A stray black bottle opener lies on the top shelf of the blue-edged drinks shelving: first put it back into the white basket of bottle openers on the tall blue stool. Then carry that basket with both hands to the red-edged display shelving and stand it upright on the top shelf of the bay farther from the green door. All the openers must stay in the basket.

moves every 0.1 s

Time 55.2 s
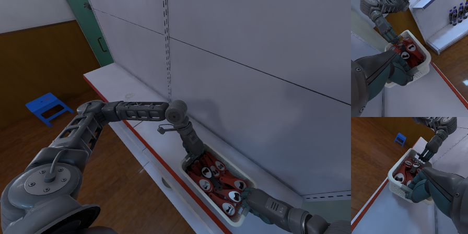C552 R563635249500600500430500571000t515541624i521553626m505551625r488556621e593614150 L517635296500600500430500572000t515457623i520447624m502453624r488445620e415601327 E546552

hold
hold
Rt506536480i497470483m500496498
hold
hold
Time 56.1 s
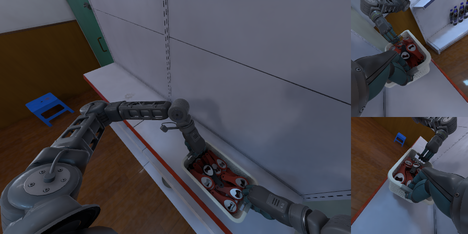C552 R565635251500600500430500571000t515541624i521553626m505551624r488555621e593614153 L519636298500600500430500572000t515457623i520447624m502453624r488445620e418602328 E546552

R523505524 L524505524
R525508525 L525507525
R522511522 L522511522
R516513516 L516514516
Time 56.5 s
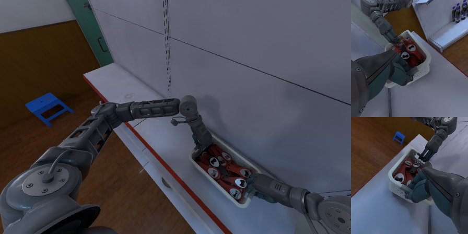C552 R576640262500600500430500571000t515541624i521553626m505551624r488555621e592616161 L529640309500600500430500572000t514457623i520447624m503453624r488445620e427605328 E546552

R508512509 L509513509
R503509504 L504510503
R501504501 L501504501
L501499501
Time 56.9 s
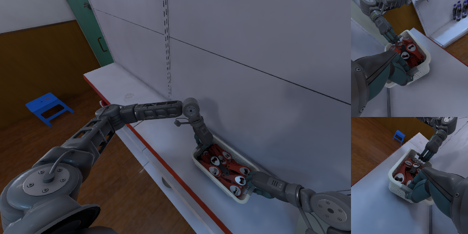C552 R578645264500600500430500571000t515541624i521553626m505551624r488555621e592617163 L532646311500600500430500572000t515457623i520447624m503453624r488445620e429607327 E546552

hold
hold
Li499523488m502509496
hold
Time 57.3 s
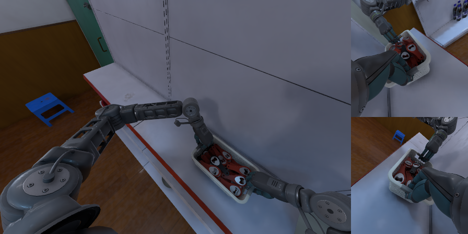C552 R578645264500600500430500571000t515541624i521553626m505551624r488555621e592617163 L532646311500600501430500572000t514457623i520447624m502453625r488445620e429607327 E546552

R501498501 L501498501
R501500501 L501501501m503510494
R501503501 L501503501
R500503501 L501503501
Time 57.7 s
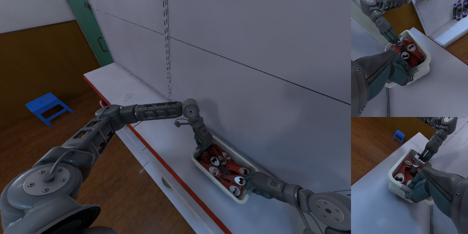C552 R578647264500600500430500571000t515541624i521553626m505551624r488555621e591618163 L532647311500600501430500572000t515457623i520447624m503453624r488445620e429608327 E546552

R500503501 L501503501m502508496
R501503501 L501503501
R501503501 L501503501m501506497
R501503501 L501504500t507466480i499522489m499510493
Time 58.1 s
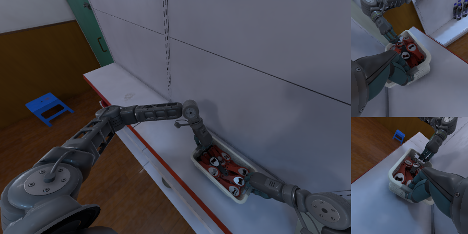C552 R578649264500600500430500571000t515541624i521553626m505550624r488555621e591619162 L532649311500600500430500571000t516457623i520447624m506452625r488445620e429608327 E546552

R500497500 L500497500
Lt506466480m499509495
hold
R501497501
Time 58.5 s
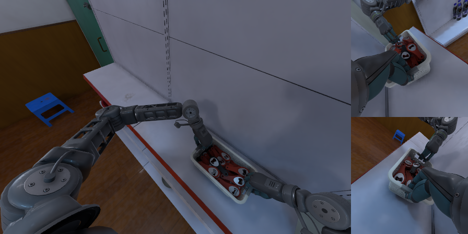C552 R578648264500600500430500571000t515541624i521553626m505550624r488555621e591619162 L532649311500600501430500571000t517457623i521447624m507452625r488445620e429608327 E546552

hold
hold
R501499501 L501499501
R501500501 L501500501
hold
R500500500
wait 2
R501503500t503519492i498484493m500499499r500498499 L500503501500500500500t502482492i499511495m498506497r500502499
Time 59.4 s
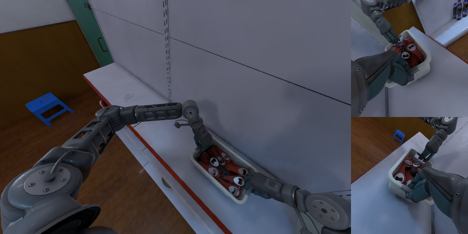C552 R578649264500600500430500571000t515541624i521552625m505550624r488555621e591619162 L532649311500600501430500571000t517457623i521447624m507453625r488446620e429608327 E546552

Rt500499500i500499500m500499500r500499500 Lt500501500i500501500m500501500r500501500
R502502499t500498500i501502500m500502500r500502500 L499503502t500502500i500498500m501498500r500498500
R503502499t501496500i502503500m500505500r500505500 Lt500504500i500496500m502496500r500495500
R503502498t500490500i501511499m500514501r500509500 L498502502t499510501i500489500m502488501r500491500
